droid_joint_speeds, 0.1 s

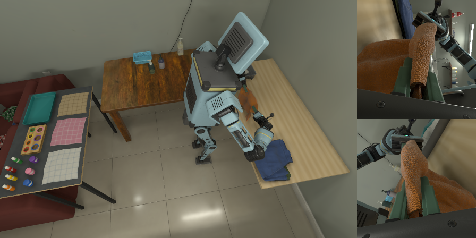R joints 49 52 -71 104 -28 39 -56, 362 -75 956, -2 99 -12, 66 -8 -75, 14. L joints 51 56 -74 103 -24 43 -41, 359 103 954, -3 -99 -12, -39 -10 92, 15. Torso joints 505. Base. Camera -341 -901 2207, 5 55 -83, 99 -15 -4

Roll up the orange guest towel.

[0.08, 0.01, -0.09, 0.01, 0.16, -0.01, 0.44, 0.93, 0.03, -0.03, -0.06, -0.05, 0.20, 0.00, 0.42, 0.94, 0.000, 0.000, 0.000, 0.00]
